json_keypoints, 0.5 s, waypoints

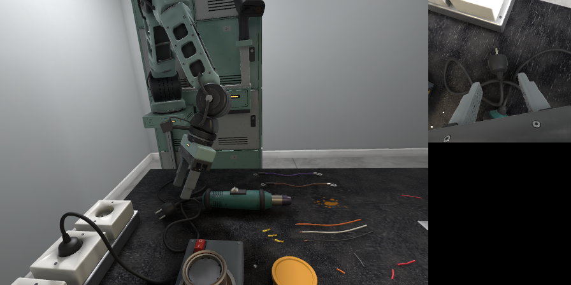R 665 49 951, 25 -40 -88, -84 -54 0, 56. Camera 1116 215 1238, -92 -16 -35, -14 99 -8
{"arm": {"points": [634.6, 96.5, 1057.3, 696.8, 69.3, 951.4, 633.0, 28.8, 951.3]}}

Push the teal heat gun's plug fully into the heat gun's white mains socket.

{"arm": {"points": [649.6, 77.3, 1015.5, 709.6, 50.5, 908.2, 644.9, 11.4, 908.5]}}
